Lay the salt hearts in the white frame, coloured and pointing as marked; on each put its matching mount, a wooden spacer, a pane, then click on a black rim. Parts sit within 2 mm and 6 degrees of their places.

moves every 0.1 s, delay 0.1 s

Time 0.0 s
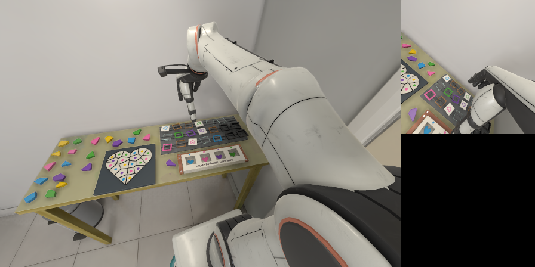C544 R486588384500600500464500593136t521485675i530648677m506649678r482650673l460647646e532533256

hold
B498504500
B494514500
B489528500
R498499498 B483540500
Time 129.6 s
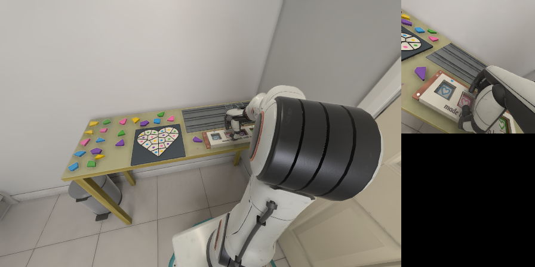C544 R538642394491600499477499597024t524535654i524598656m509562597r486558587l469557579e528533275

R500505500500501500500
R500505499
R500503499
hold
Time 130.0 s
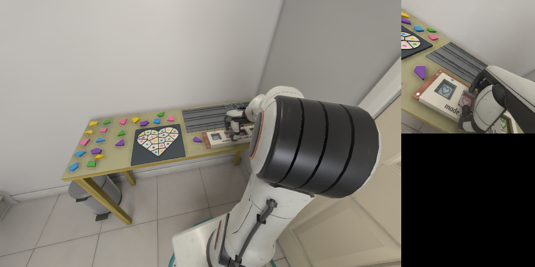C544 R537643394491600499478499598024t524535654i524598656m509562597r486558587l469557579e529533276

R500500500
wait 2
Rt500501500i500499500
Rt500499500i500499500
Ri500501500
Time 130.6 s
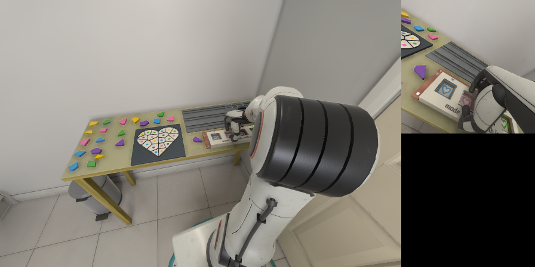C544 R538644394491600499478499598024t524535654i524598656m509562597r486558587l469557579e529533276

Rt500498500i500502500
Rt500497500i500503500m500500501r500500501l500500501
Rt500498500m500500505r500500503l500500502
Rm500500506l500500502
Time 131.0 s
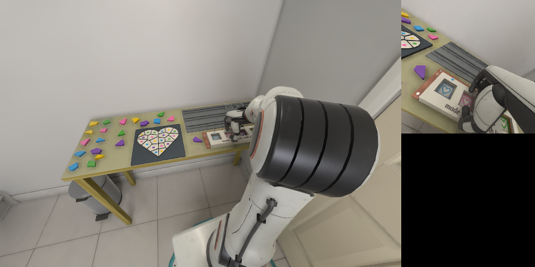C544 R538644394491600499478499598027t523533654i524600656m509562597r486558587l469557579e529533276

Rm500500505r500500503l500500502
Rm500500503r500500503l500500502
Rm500500502r500500503l501500502
Rr500500503
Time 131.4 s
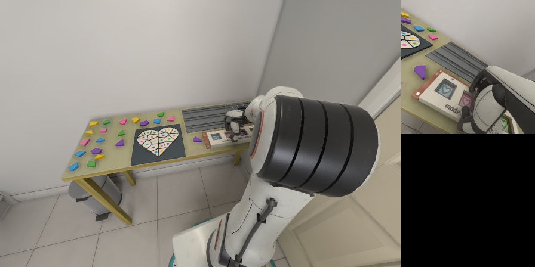C544 R538644394491600499478499598029t524532654i524601656m509562604r486558591l469557582e529533276

Rl501499501
Rl500499501
R500496501l500499501
R501491505
R502488514
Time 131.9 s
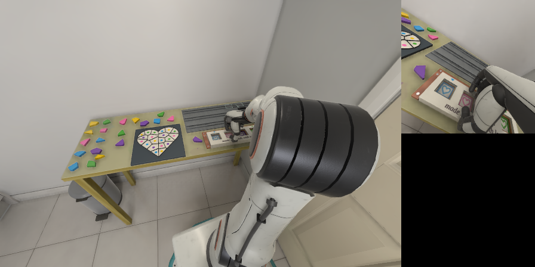C544 R538643394491600499478499598029t524532655i524601656m509562605r486557594l469556584e529533276

R503491526500501501500
R504494539500502502500
R506497547500503502500
R507498550500503501500
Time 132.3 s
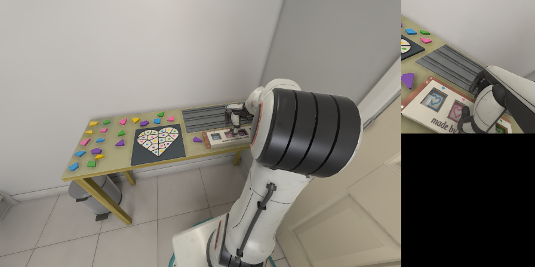C544 R538640403490600499479499598029t524532655i524601656m509562605r486558594l469556584e531534285

R507499553501503501500
R506500553501503502500
R507500553502503502500
R507499552502503502500
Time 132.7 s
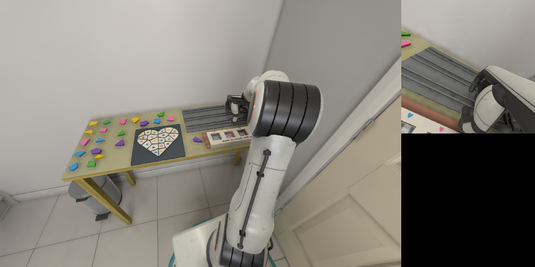C544 R541639428487599497483501599029t524532655i524601656m509562605r486558594l469556584e536541304

R507498552502503502500
R506499551502503501500
R506500549502503501500
R505502543502503501500
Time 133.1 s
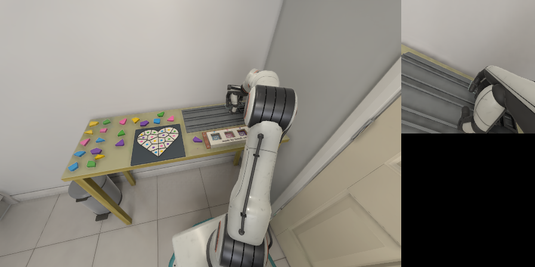C544 R544639450485599497487501599029t524532655i524601656m509562605r486558594l469556584e540553322

R504505534502503501500
R502507523
R502508512
R501507505
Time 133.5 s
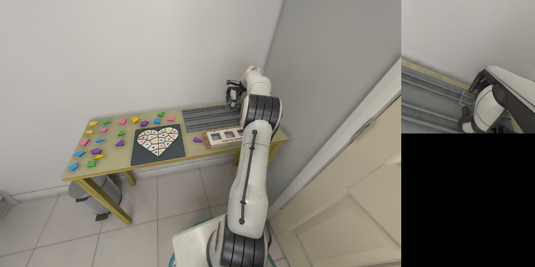C544 R545642465483599498490500600029t524532655i524601656m509562605r486558594l469556584e542565334

hold
hold
hold
hold
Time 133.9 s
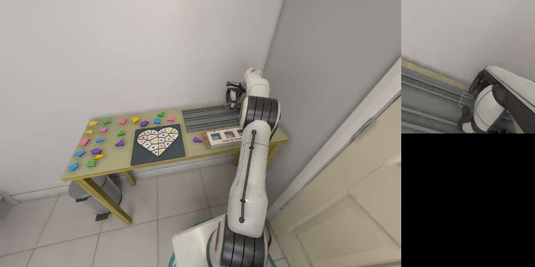C544 R545644467483599499491499600029t524532655i524601656m509562605r486558594l469556584e542567335

hold
R500498498
hold
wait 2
R500502501
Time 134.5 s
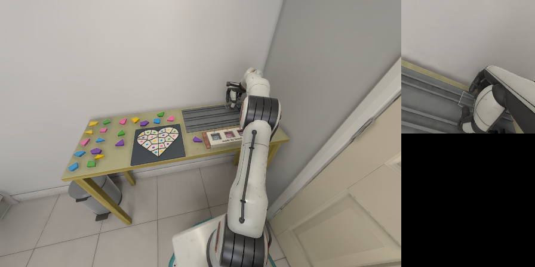C544 R545644467483599500491499600029t524532655i524601656m509562605r486558594l469556584e542566335

R501505502
R501507501
R501506500
R500503499
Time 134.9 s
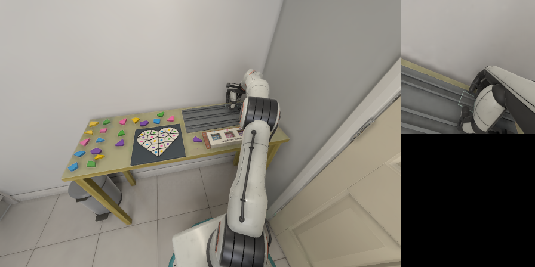C544 R546646468483599499491499600029t524532655i524601656m509562605r486558594l469556584e542568336

hold
hold
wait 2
Rt500508500i500495500
hold
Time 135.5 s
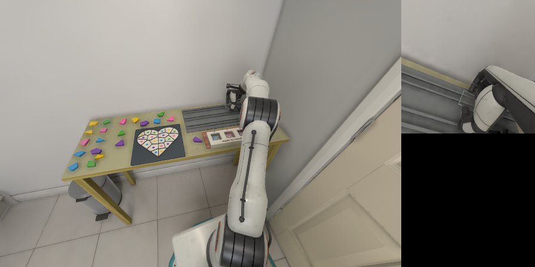C544 R546647468483599500491499600029t524532655i524601656m509562605r486558594l469556584e542568336

Rt501506500i501495500
Rt500500499i500498499r500500499l501500500
Rt500501499i500497499m500500497r500500496l501500498
Rm500499495l501501496
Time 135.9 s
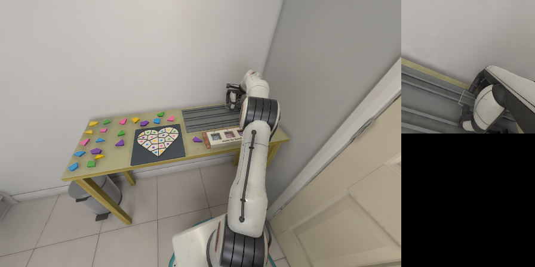C544 R546647468483599500491499600024t524535655i523599657m509562605r486557593l470556584e542568336

Rt500503499m500500495r500500496
Rm500500496r500501496l500501497
hold
hold
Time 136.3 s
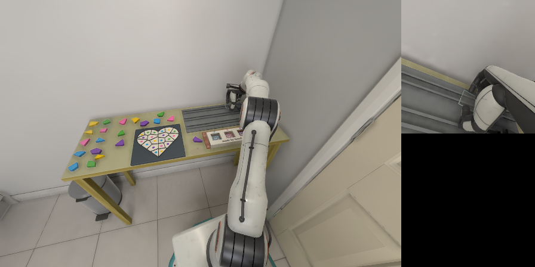C544 R546647468483599500491499600024t524535655i523599657m509562599r486558588l470557579e542568336

R500492498
R500485495
R501480485500499500500
R503482472m500501499r500500499l501500499
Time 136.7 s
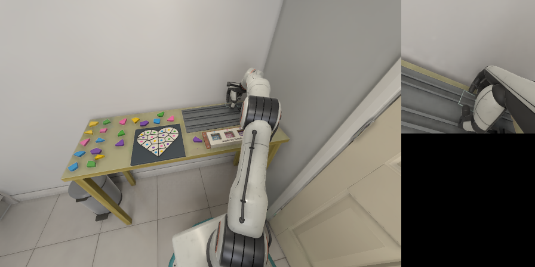C544 R546643466483599500491499600024t524535655i523599657m509562598r486558587l470557579e542567335

R505487459500498500500
R506493452500497500500
R507498447499497500500
R507499447499497500500
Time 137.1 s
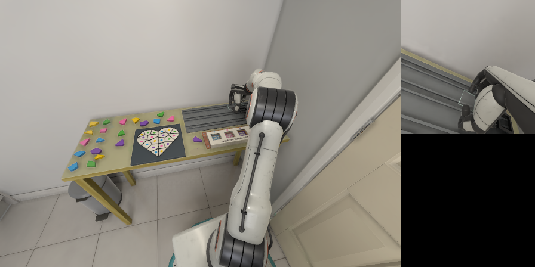C544 R549639449483599500488498599024t524535655i523599657m509563597r486558586l470557578e542553322

R507499447498496501500i501497498
R507499447498496501500
R507499446498496500500
R506499447498497500500
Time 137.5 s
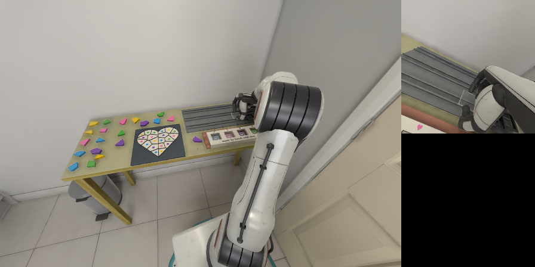C544 R552639427483599500483498599024t524535655i524599656m509563597r486558586l470557578e540543306

R506500450498497501500
R506501454498497501500
R505502461498497500500
R504502469498497500500
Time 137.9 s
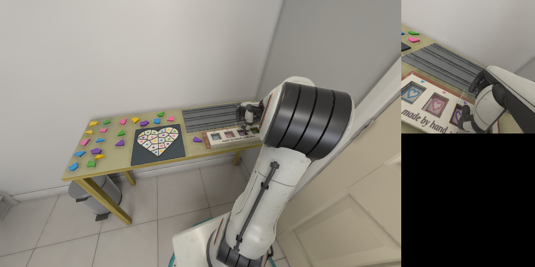C544 R555639406483599499480498598024t524535655i524599656m509563597r486558586l470557578e537537291

R503505479
R502506489
R501505496
hold
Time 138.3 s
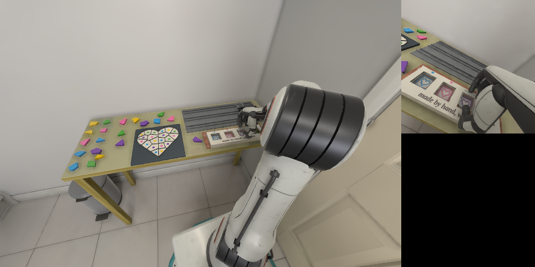C544 R556641398483598497478499597024t524535655i524599656m509563597r486558586l470557578e536535286

hold
R499499499
R499500499
R500503500
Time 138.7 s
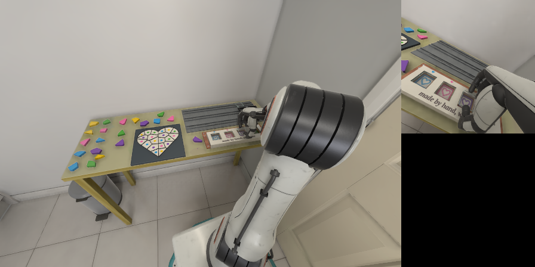C544 R556642398483598497477499597024t524535655i524599656m509563597r486558586l470557578e536535287

R500507500500499500500
R500505500
hold
hold
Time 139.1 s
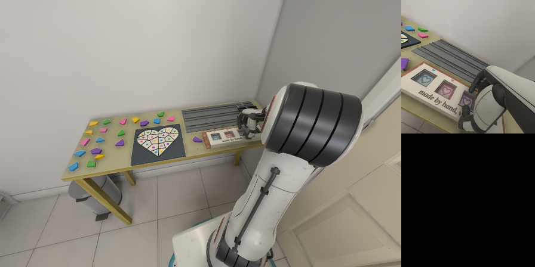C544 R556644398483598496477499597024t524535655i524599656m509563597r486558586l470557578e537536288

R500499499
Rt500502500i500498500
Rt500501500i500499500
Rt500499500i500501500
Rt500498500i500502500
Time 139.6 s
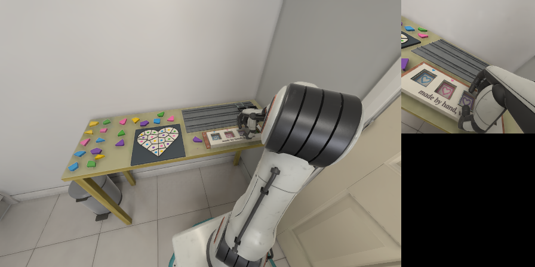C544 R556644398483598496477499597024t523535655i524599656m509563597r486558586l470557578e537536288

Rt500497500i500503501
Ri500501500m500499504r500500503l500499502
Rm500499506r500498504
Rm500500506r500498504l500500504
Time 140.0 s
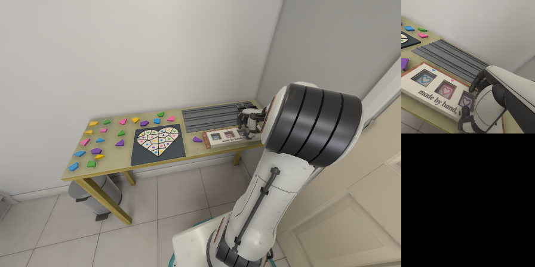C544 R556644398483598496477499597028t523532655i524601657m509562600r486558588l470556579e537536288

Rm500500504r499500503l500500502
Rr499500503l500500502
Rr500501502l500500502
Rr500501502
Rl501499502
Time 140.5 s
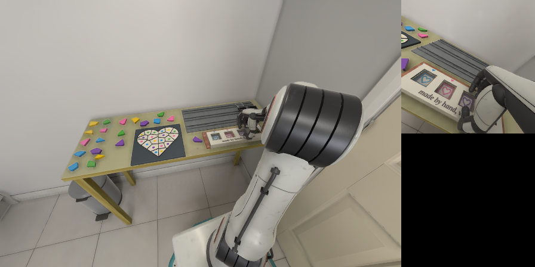C544 R556644398483598496477499597028t524532655i524601656m509562605r486557593l469556583e537536288

hold
hold
R500500500
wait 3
R500494503501502500500
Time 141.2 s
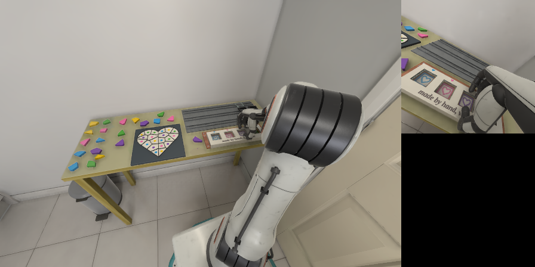C544 R556644398483598496477499597028t524532655i524601656m509562605r486557594l470555585e537536288

R501489509501505500500
R502488521500511500500
R504492533500517500500
R505496539500520500500
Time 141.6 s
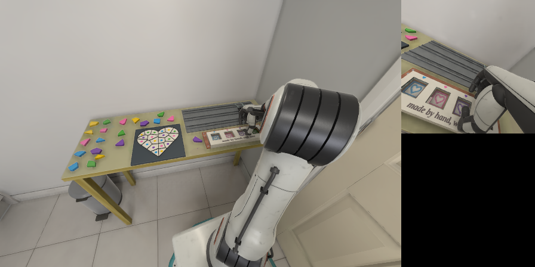C544 R557640405482598499488499599028t524532655i524601656m509562605r486557594l470555585e536536288

R505498541500522499500
R505499539501522499500
R504498537501520499500
R503498535501518499500
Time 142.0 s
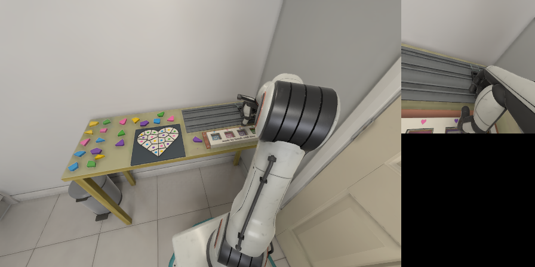C544 R559640423482598503520501598028t524532655i524601656m509562605r486557594l470555585e537538296

R503499534502518499500
R504500534502519499500
R504499534501518498500
R504499536501519498500
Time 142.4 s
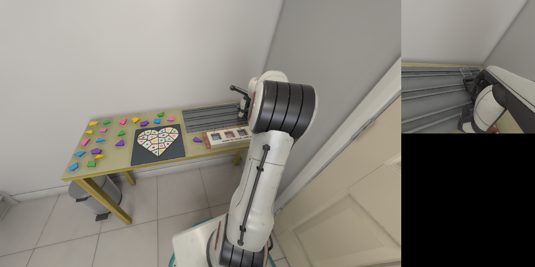C544 R561639438484598508546500589028t524532655i524601656m509562605r486557594l470555585e537542305

R505499541501522499500
R505500545501524499500
R505500544500523498500
R506501542500522498500
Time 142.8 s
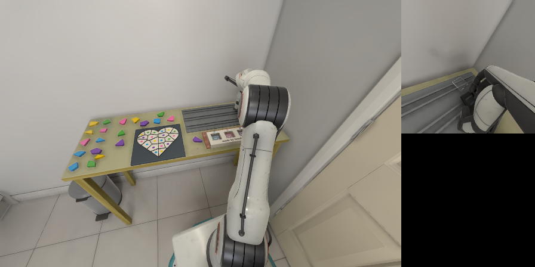C544 R563639456487598512572501570028t524532655i524601656m509562605r486557594l470555585e535551320

R506503538501521498500
R504506532501518499500
R502508522501512499500
R501510510501506499500
